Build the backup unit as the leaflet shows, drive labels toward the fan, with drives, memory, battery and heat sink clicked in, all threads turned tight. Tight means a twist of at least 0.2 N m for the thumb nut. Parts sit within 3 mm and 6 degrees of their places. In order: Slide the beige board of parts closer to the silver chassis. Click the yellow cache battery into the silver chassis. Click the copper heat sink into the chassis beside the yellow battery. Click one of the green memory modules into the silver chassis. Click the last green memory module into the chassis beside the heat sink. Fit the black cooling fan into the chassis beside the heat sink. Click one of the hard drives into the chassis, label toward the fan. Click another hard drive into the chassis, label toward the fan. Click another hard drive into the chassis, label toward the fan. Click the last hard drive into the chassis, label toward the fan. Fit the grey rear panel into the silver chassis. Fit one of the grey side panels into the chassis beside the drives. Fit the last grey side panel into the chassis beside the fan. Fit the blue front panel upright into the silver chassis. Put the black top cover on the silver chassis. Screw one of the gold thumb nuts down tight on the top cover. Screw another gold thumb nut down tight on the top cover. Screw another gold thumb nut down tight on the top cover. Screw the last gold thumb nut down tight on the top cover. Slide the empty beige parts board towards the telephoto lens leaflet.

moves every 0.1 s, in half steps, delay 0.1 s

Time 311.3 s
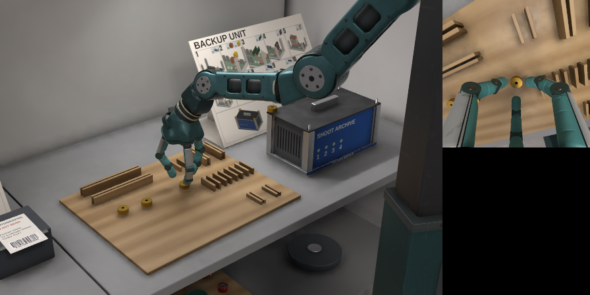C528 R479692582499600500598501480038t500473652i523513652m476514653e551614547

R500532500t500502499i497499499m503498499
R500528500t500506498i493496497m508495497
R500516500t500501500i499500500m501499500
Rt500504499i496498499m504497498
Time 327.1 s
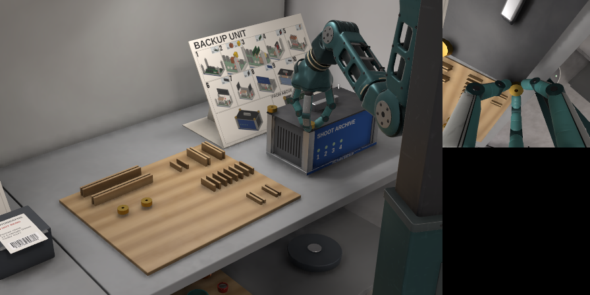C528 R555668603500600499564500423023t500480651i517510651m483510651e589628531

R500500500500392500500
R499502502500382500500t500497501i502501501m500500501
R501500503500382500500t500501500i497498499m502499500
R499500502500396500500t500507497i489494495m510494495
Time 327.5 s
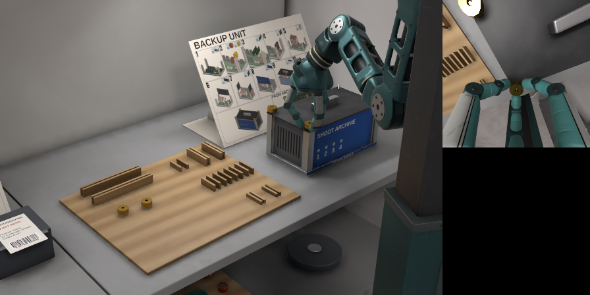C528 R555668603501600500599499485026t500479651i518511652m482510652e588627537

R500498500499474502500t500514494i481489490m518490490
R500500500499560502500t500514494i481489489m519489489
R500498500500610500500
R500498500500618500500t500509496i487492493m514492493
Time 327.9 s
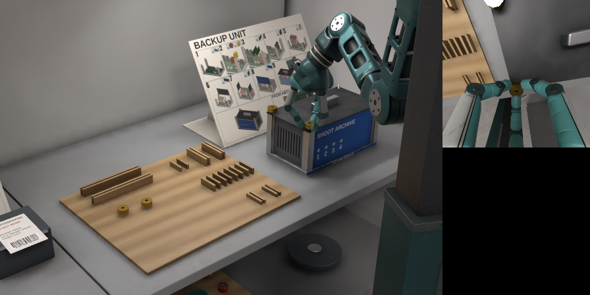C528 R555668603500600500599500487020t500482650i516509651m484509651e588626540

R500500500500618500500t500503499i495497498m505497498
R500498500500604500500t500499500i501500500m499500500
R500498500503528499500t500499500m499501500
R500500500503442499500
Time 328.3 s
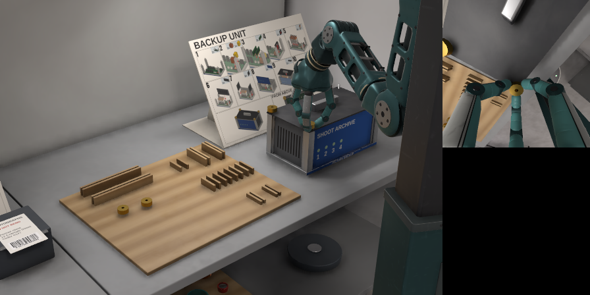C528 R555668603500600499564499424023t500480651i517510652m483510652e589628531

R500500500501392498500
R500500500500382500500t500497501i502501501m500500501
R499500502500382500500t500501500i497498499m503498499
R499500502499396502500t500508497i488493495m511494495
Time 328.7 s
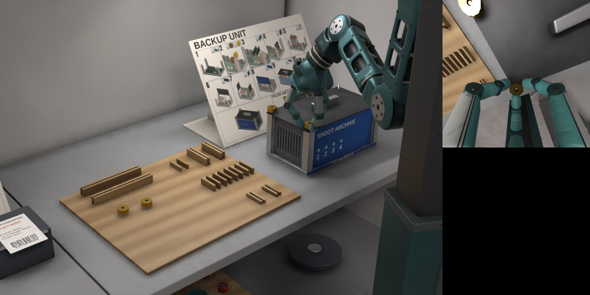C528 R555668603501600500599499485026t500479651i518511652m482510652e588627537

R499500502499474502500t500515493i481489489m518489489
R502500501500560500500t500514493i480489488m519489488
R500498500500610500500t500512494i482489489
R500498500500620500500t500507497i489494494m512493494
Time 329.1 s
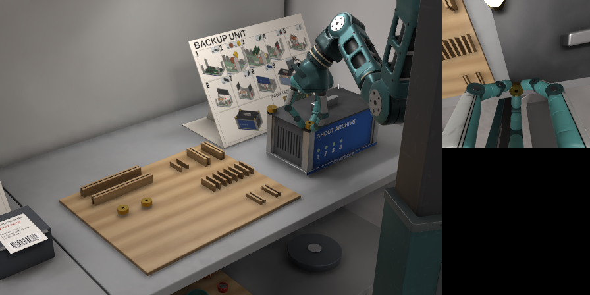C528 R555668603500600500597500477020t500482650i516509651m484509651e588627537

R500498500500618500500t500503499i496498498m504498498
R500498500501610498500t500499500i501500500m499500500
R500498500503572499500m499501500
R500498500503530499500
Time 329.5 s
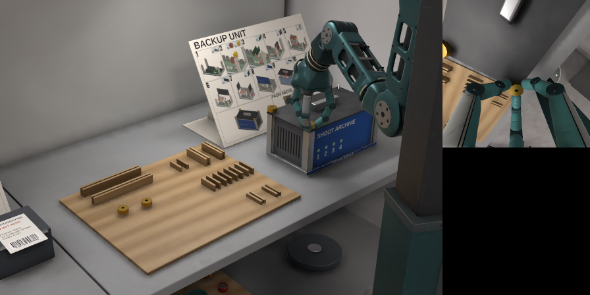C528 R555668603500600499561499421023t500481651i517510651m483510651e589628531

hold
hold
R500500500500454500500
R500500500498408499500
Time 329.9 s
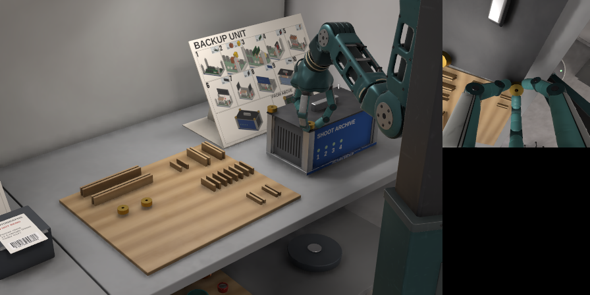C528 R555668603500600500558500419024t500480651i518510651m482510651e589628530

R500500500500384500500
R500500500499380502500t500499501
R500500500499380502500t500505498i491495496m508495496
R499500502499396502500t500512495i484491492m516491492
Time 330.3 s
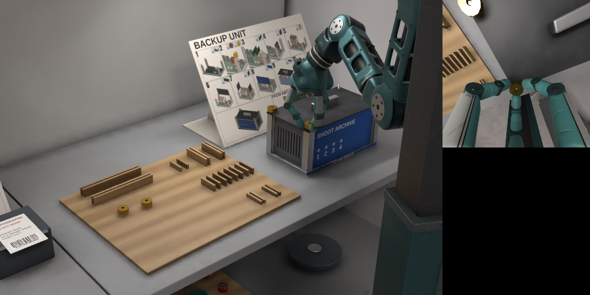C528 R555668603501600500599499485025t500479651i518510651m482510651e588627537

R499500502500474500500t500515493i481489489m518490490
R499500502500560500500t500513494
R500500500500610500500i483490490
R500500500500620500500t500507497i489494495m511494495
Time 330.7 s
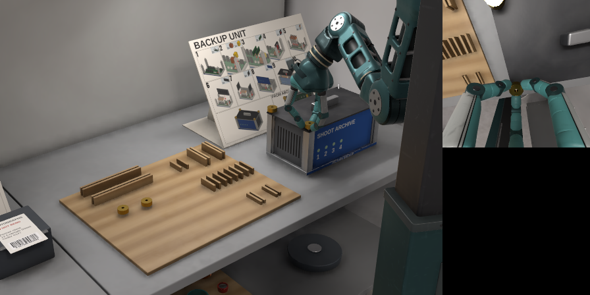C528 R555668603501600500599499487020t500482651i516509650m484509650e588626540

R500500500500620500500t500503499i496498499m503498499
R499500502503604499500t500499500i501500500m499500500
R500500500503526499500
R500500500501440498500
